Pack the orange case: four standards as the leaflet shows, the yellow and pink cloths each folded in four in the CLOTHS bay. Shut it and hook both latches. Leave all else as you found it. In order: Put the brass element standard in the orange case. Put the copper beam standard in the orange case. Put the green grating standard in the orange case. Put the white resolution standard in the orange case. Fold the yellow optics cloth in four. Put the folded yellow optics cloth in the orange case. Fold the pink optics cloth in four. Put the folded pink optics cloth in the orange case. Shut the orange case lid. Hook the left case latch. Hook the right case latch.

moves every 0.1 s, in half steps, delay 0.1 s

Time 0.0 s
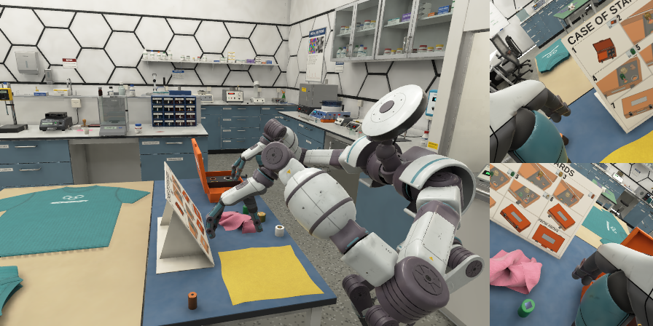C516 R509617605500600500402500482119t521486652i530630654m506630655e584618698 L495611463500600500598500519119t522514652i530370654m506370654e595612400

hold
R500496500 L500496500
R500484500e505478503 L500484500e495504511
R502470500e507458505 L502468500e493502519
R502456500e509444507 L502456500e493490521
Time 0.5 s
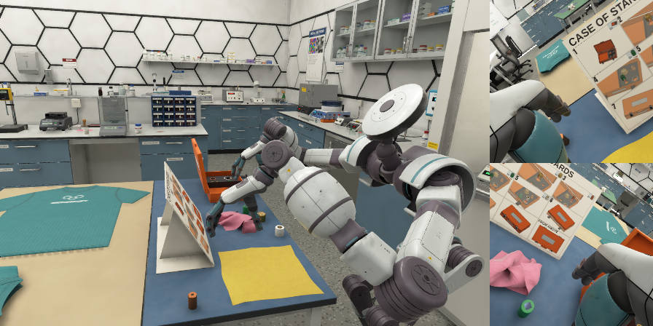C516 R509614605500600500402500482119t521486652i530630654m506630655e585614698 L495608463500600500598500519119t522514652i530370654m506370654e594612402

R502450500e505446503 L502450500e493480521
R500438500500500502500e500444500 L500440500e489472522
R498448500e502450500 L498448500e492472517
R500456500e504456499 L500456500e498472512
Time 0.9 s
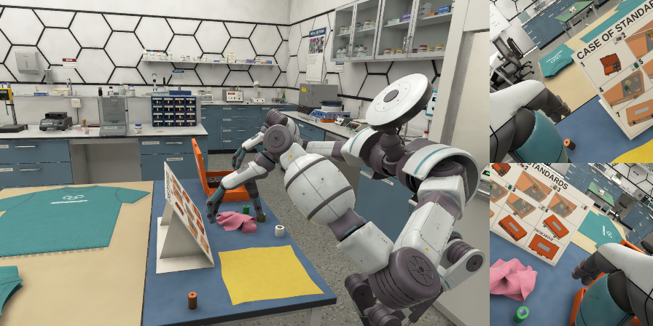C516 R509604605500600500402500482119t521486652i530630654m506630655e585605699 L496598463500600500598500519119t522514652i530370654m506370654e593609405

R500460500e506456501 L500460500498500502500e500470512
R500456500e504452501 L500454500e499468510
R500456500e502456500 L500456500500500500500e498468512
R500456500e504456499 L500456500e498466512
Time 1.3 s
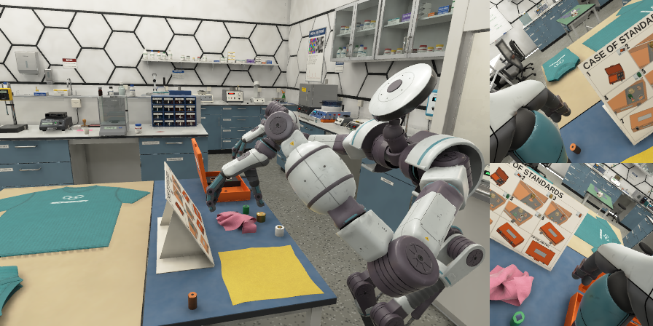C516 R509595605500600501402500482119t521486652i530630654m506630655e585596699 L495589463499600500598501519119t522514652i530370654m506370654e593603408

R498454500e504452499 L498456502e498464512
R500456500e504450501 L500456500e498466512
R500456500e504454501 L500456500e498468512
R500458500e504456501 L500460500e498470512
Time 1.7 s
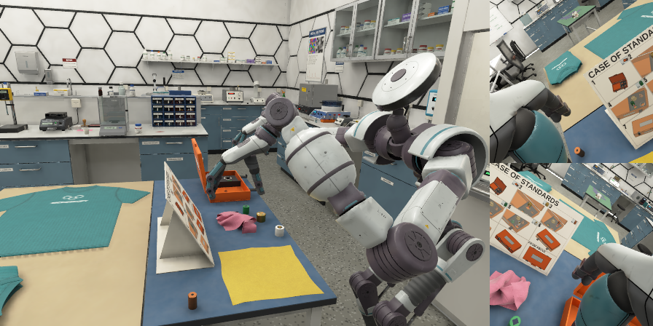C516 R509585605500600501402500482119t521486652i530630654m506630655e586584698 L495578463500600500598500519119t522514652i530370654m506370654e592594411

R500462500e504458499 L498462500e498472514
R500468500e508458501 L498468500e500476516
R500478500e510462503 L500480500e504484516
R498492500500500498500e507478503 L500496500e502500514
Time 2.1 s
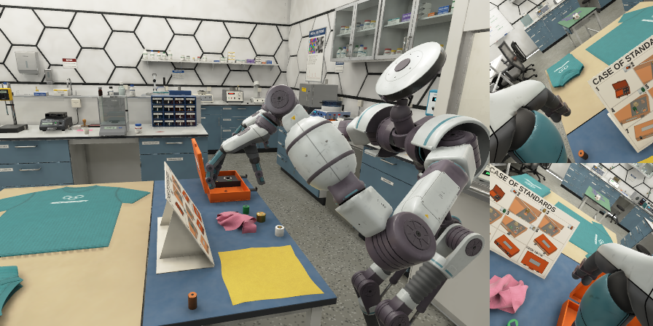C516 R509578605500600501402500482119t521486652i530630654m506630655e587575699 L495572463500600500598500519119t522514652i530370654m506370654e592589414

L500504500500500498500e499508508
hold
hold
hold
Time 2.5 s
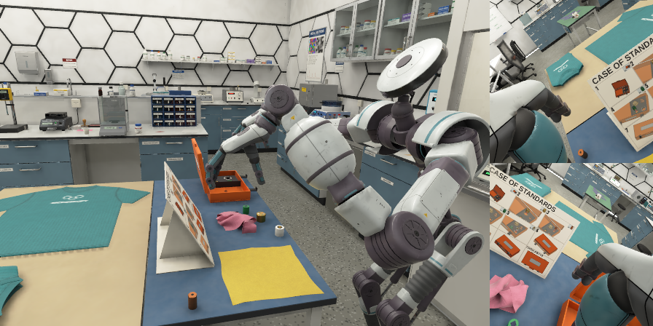C516 R509579605501600501402501481119t521486652i530630654m506630655e587574699 L495573463501600500598499519119t522514652i530370654m506370654e592590415

R502498500
hold
R501500496498502500500
R501500494494502499500
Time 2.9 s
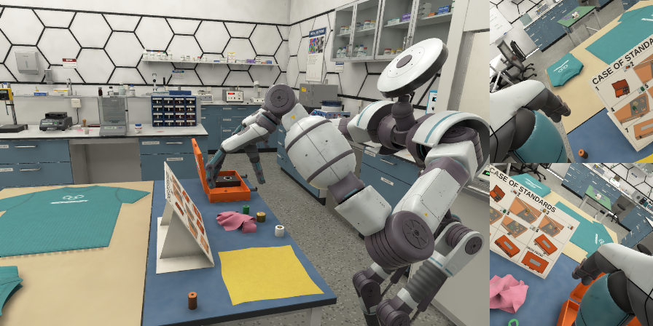C516 R509579605501600500402501482119t521486652i530630654m506630655e587575699 L495572463501600500598499519119t522514652i530370654m506370654e592590415

R503502490490502497500e507496505
R504502485487504496500e507494507
R505500479483506494500e502496502
R507500475479508491500e505498503
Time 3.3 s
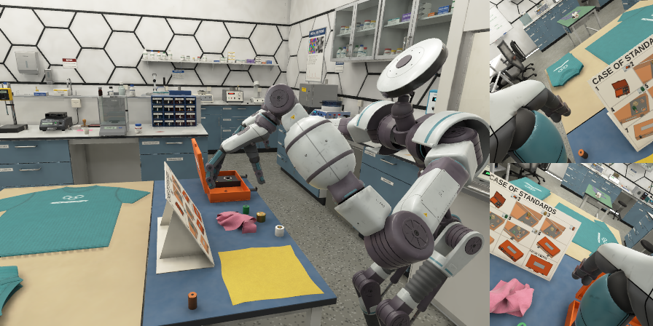C516 R510579601503600492401502485119t521486652i530630654m506630655e588574699 L495572463501600500598499519119t522514652i530370654m506370654e592590415

R508500473474510490500e509496507
R508500471472512488500e509494507
R509498466470512486500e509496507
R511496462467514484500e509494507
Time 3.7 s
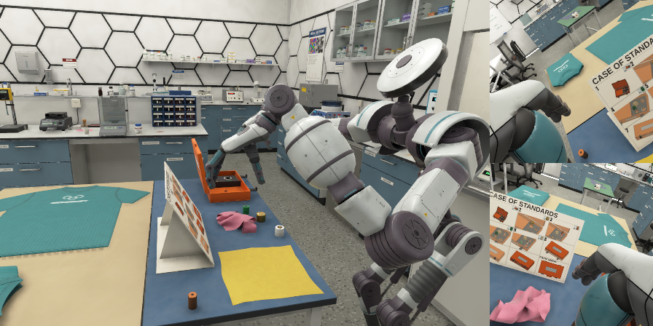C516 R512579595510596475401508491119t521486652i530630654m506630655e589573700 L495572463501600500598499519119t522514652i530370654m506370654e592590415

R512494460463516481500e511494508
R512490460460518477500e511494508
R512486460458520474500e514492510
R512480460456524472500e516492512
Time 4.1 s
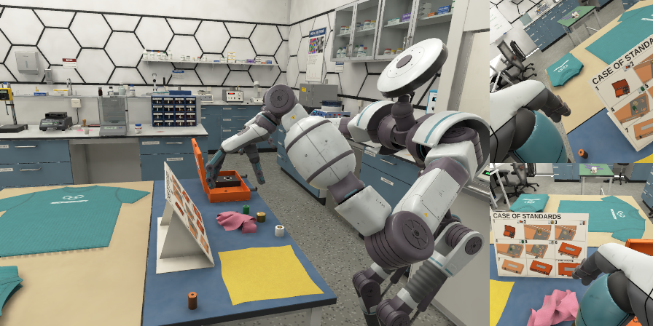C516 R515576585520582447403523500119t521486652i530630654m506630655e591572702 L495572463501600500598499519119t522514652i530370654m506370654e592590415

R511478460453526468500e518492514
R509474462450528463500e516492510
R507466465448528459500e518490512
R504462469447530455500e518490512
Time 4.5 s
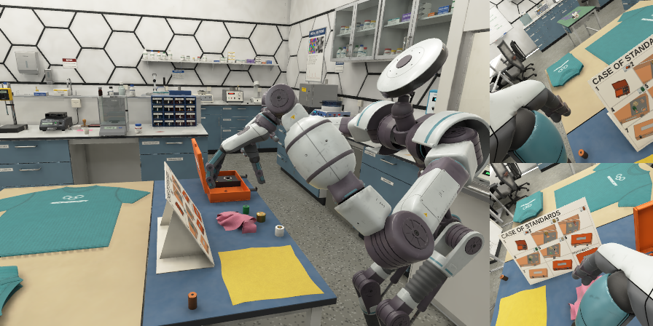C516 R518571577524558422411545506119t521486652i530630654m506630655e593570703 L495572463501600500598499519119t522514652i530370654m506370654e592590415

R498460474447532451500e520490513
R493456481446534447500e518490510
R488454486445536441500e518490510
R481452493445536437500e520488513
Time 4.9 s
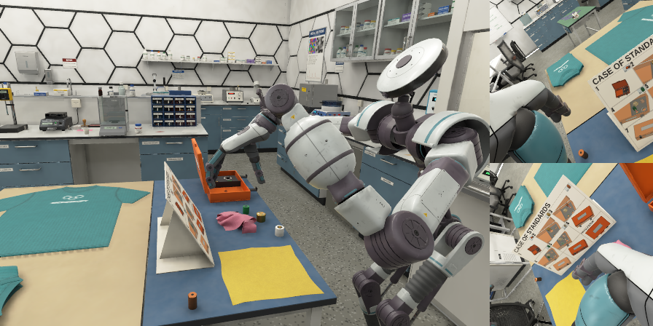C516 R516559570515512402439579500119t521486652i530630654m506630655e598568706 L495572463501600500598499519119t522514652i530370654m506370654e592590415

R474452502442536433500e520488511
R467454511442538431500e520488509
R462458519441538428500e522488511
R458464528441536426500e522486511
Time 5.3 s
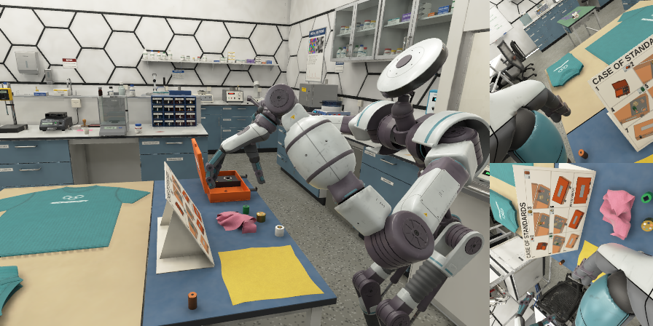C516 R510549571489476404475594479119t521486652i530630654m506630655e600566708 L495572463501600500598499519119t522514652i530370654m506370654e592590415

R452470535440534422500e522488513
R449474542438534420500e520488509
R448482546436534418500e520488509
R448484548432532419500e520488509
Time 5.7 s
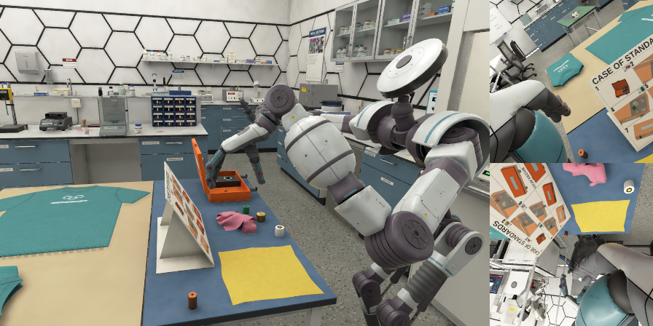C516 R496542581441458431520575437119t521486652i530630654m506630654e606563710 L495572463501600500598499519119t522514652i530370654m506370654e592590415

R453488541428530419500
R462486528424528420500
R473490506423526424500
R480496491426522432500
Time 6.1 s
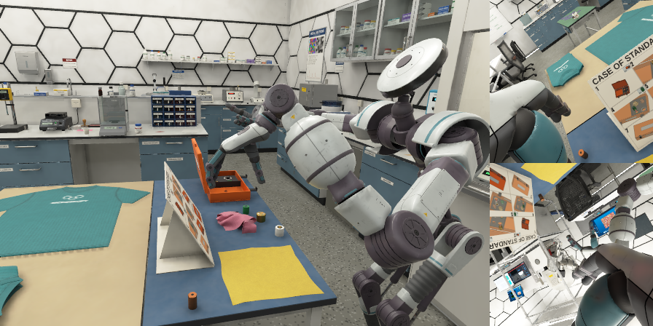C516 R487540588412472461533524409119t521486652i530630654m506630654e607562711 L495572463501600500598499519119t522514652i530370654m506370654e592590415

R489504481430520435500
R493516481432520435500
R497528482436520436500
R500548488440520434500
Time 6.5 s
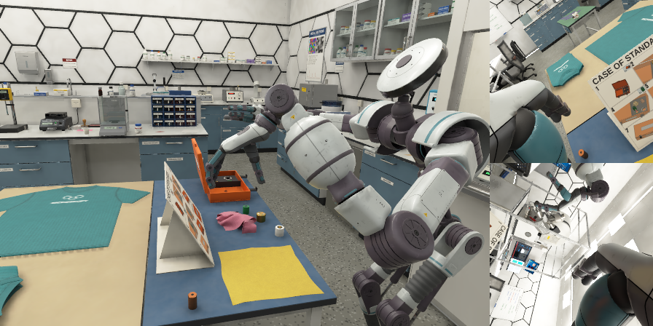C516 R484543586402505482515465407119t521486652i530630654m506630654e604562710 L495572463501600500598499519119t522514652i530370654m506370654e592590415

R501562496444524433500
R501576504448526431500
R501590510450530432500e487502494
R506598517454532432500e489496493
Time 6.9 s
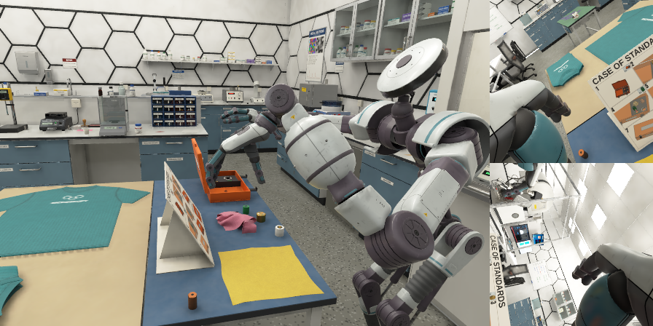C516 R485559586412547489474435429119t521486652i530630654m506630654e600564708 L495572463501600500598499519119t522514652i530370654m506370654e592590415

R513602522458536433500e494496499
R521604523463536437500e493498497
R529602522467538440500e491500495
R536598523472538443500e493498497
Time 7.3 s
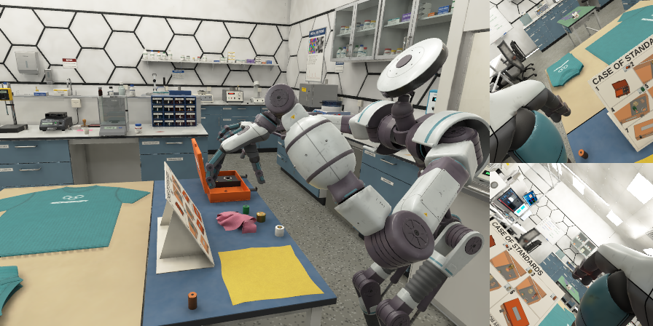C516 R489581591439579489430441460119t521486652i530630654m506630654e599564707 L495572463501600500598499519119t522514652i530370654m506370654e592590415

R538590527478538447500e493500497
R539584535483540450500e496498499
R540584543487540453500e500498502
R538576551492540459500e505494505
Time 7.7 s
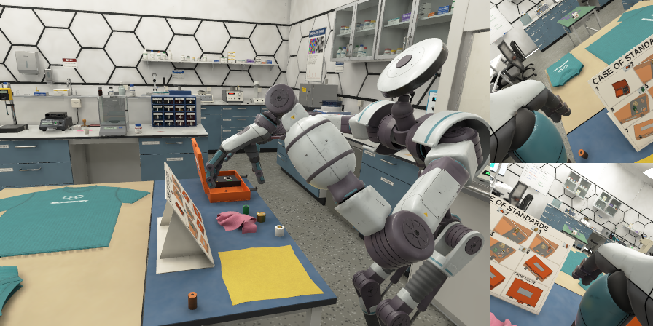C516 R498601597469594488406468490119t521486652i530630654m506630654e598564707 L495572463501600500598499519119t522514652i530370654m506370654e592590415

R537570559497538464500
R534562566499538468500
R532556568502536471500
R530548566503532475500
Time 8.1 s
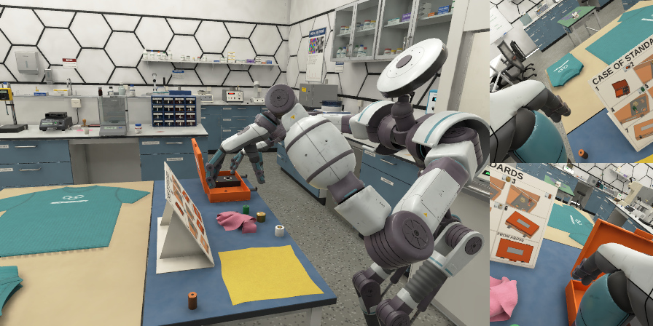C516 R507615610491599491402492518119t521486652i530630654m506630654e600563708 L495572463501600500598499519119t522514652i530370654m506370654e592590415

R527542563505528479500
R524536557505524481500
R521528548506520485500
R518520538504516487500
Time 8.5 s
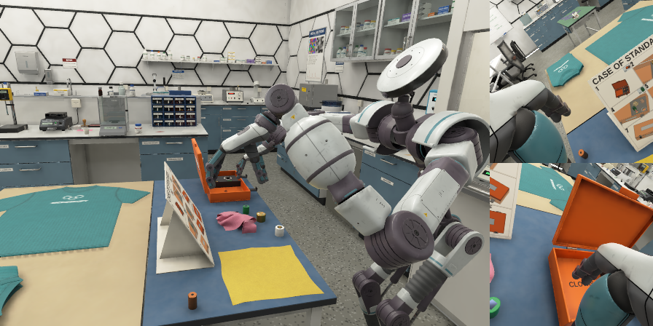C516 R513624623505600494408506538119t521486652i530630654m506630654e604562710 L495572463501600500598499519119t522514652i530370654m506370654e592590415

R514514528503512492500
R508508517503508493500
R503504508
hold
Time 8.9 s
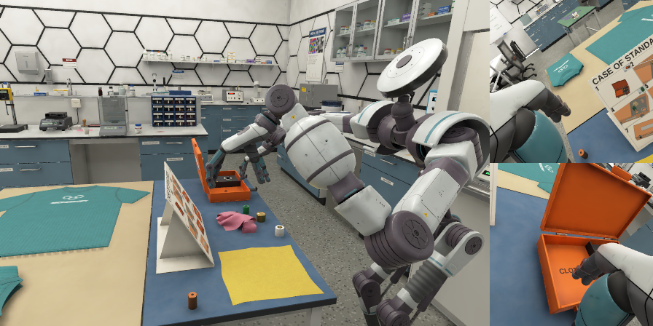C516 R515626627509599496411510544119t521486652i530630654m506630654e605562710 L495572463501600500598499519119t522514652i530370654m506370654e592590415

hold
R500500500
hold
R488506498t500503501i500497501m500496500 L511508490500500502500e521496477
R469516492t500507501i500493501m500493500 L529522478501502504500e550494451
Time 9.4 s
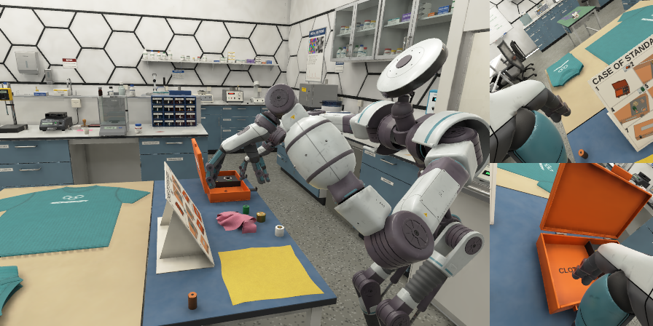C516 R515626628509600496411510544119t521487652i530629654m506629654e605563710 L496573463500600500598500519119t522514652i530370654m506370654e593590414

R445526486500502502500t500510501i500490501m500490500 L549536459501504504500e576508437
R428532478t500511500i500490500m500489500 L563548447501504504500e592524436
R431536469500504502500t500510500i500491500m500489500 L570554442501504506500
R447536457503506504500t500510500i500490500m500489500 L571554443501506506500e606542449
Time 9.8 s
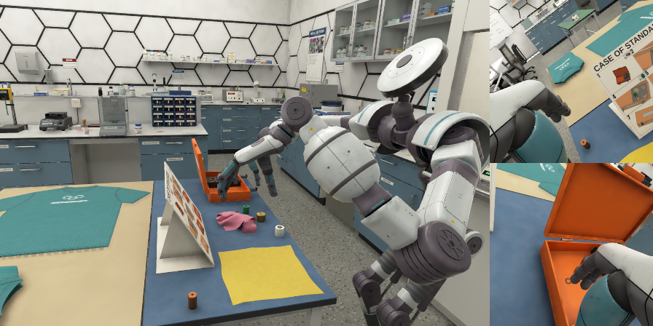C516 R502633623509600496411510545095t522500653i530616655m506616654e594569704 L508582453496600499599504516119t522514652i530370654m506370654e611593401

R479524440503506504500t500510500i500490500m500490500e444528461 L571550443501506506500e609538454
R514512427503506506500t500511500i500490500m500490500e453522466 L572552441501504504500
R537500420503508506500t500503500i500499500m500499500e457520468 L574554439499504504500
R546500415503508504500t500514500i500493500m500496500e454526462 L576556441499504506500
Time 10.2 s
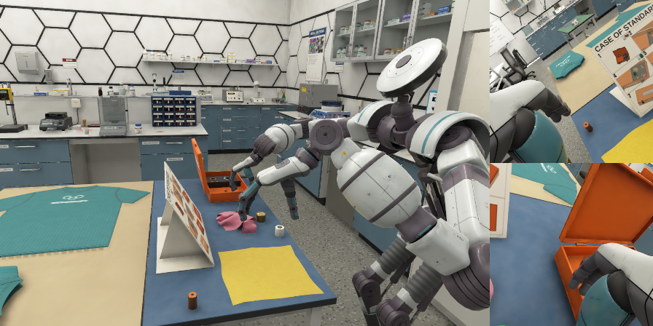C516 R503636610505600497413506550073t522512653i530605655m506605654e584574697 L522592442492600499599508512119t522514652i530370654m506370654e635599392

R539498418503506504500t500501500i500498500e452526458 L571552445501504506500
R534502426502506502500t500502500i500496500m500495500 L562546451501504504500
R529502435502506502500t500506499i500495499 L554542454501504504500
R525502446t500499500i500499500m500499500 L545534463501504504500
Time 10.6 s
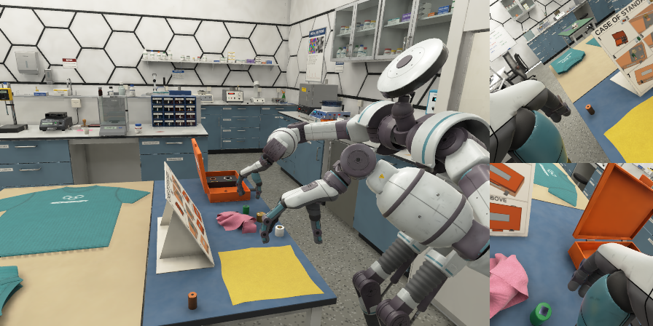C516 R510636596503600498415504553065t522516653i530601655m506602655e577578690 L534601433488599499599512510119t522514652i530370654m506370654e656596386

R522500454502502500500t500499500m500499500 L538528470
R519500461502502500500 L533524475500502502500
R517502463500504502500 L531524475500502502500e563468491
R517502463500504502500 L531524473500502502500e557498502
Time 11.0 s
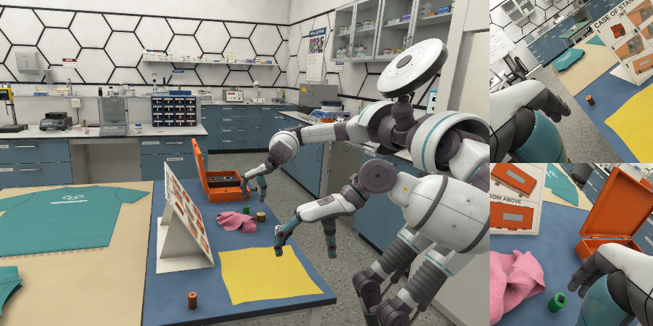C516 R514636587502600499417502555064t521516653i530600655m506600655e571582683 L542606427486599499599514507119t522514652i530370654m506370654e674587382

R518500459 L535526473500502502500e551548519
R520500455502502500500 L538528470500504502500e549586533
R520500455502504502500e466512458 L540532468498504502500e547604546
R520500453502504502500e464500459 L538530466498502502500e547586544
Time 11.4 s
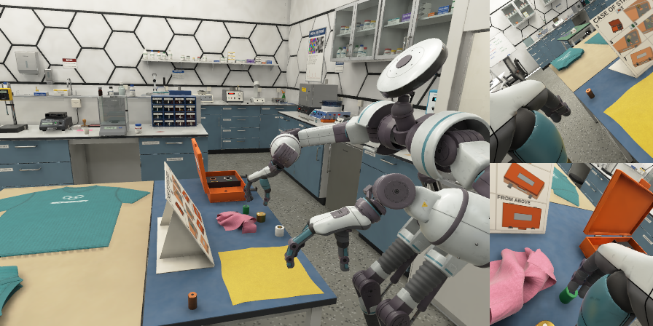C516 R518636578500600499418501557064t521516653i530600655m506600655e565586675 L550613421484599500599516505119t522514652i530370654m506370654e688600388

R518498455502504502500e462486459 L536528469498502502500
R514500470e472486472 L525518478
L511508490500500500500
L502500500
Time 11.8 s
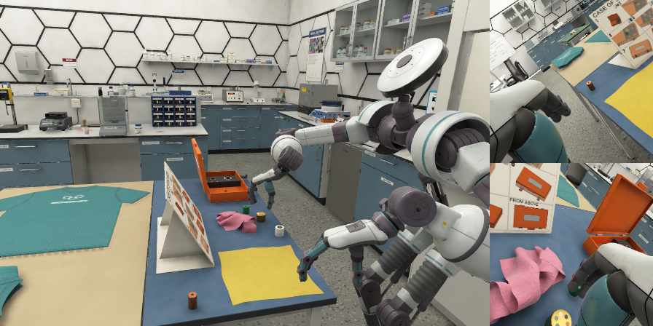C516 R521636571499600500419499559064t521516653i530600655m506600655e559584669 L556617416482598500598518504119t522514652i530370654m506370654e695608393

hold
hold
hold
R501522504t500503500i500497500m500497500
